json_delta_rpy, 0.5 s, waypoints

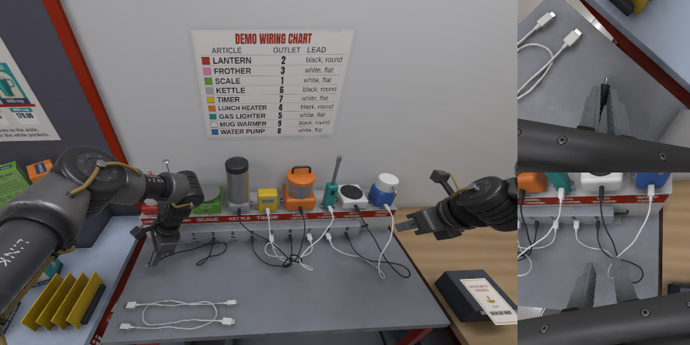R 498 -407 247, 50 12 -86, 24 -97 0, 23. L 549 302 70, -23 44 -87, 88 47 1, 10. Base. Head -3 36. Camera 138 -5 694, 81 -4 -59, -5 -100 0

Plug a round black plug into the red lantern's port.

{"right": {"position": {"x": -0.6, "y": -0.1, "z": 0.1}}, "left": {"position": {"x": 11.3, "y": 9.8, "z": 58.4}, "rotation": {"roll": 1.0, "pitch": 0.6, "yaw": -36.8}, "grip": 0.00}}
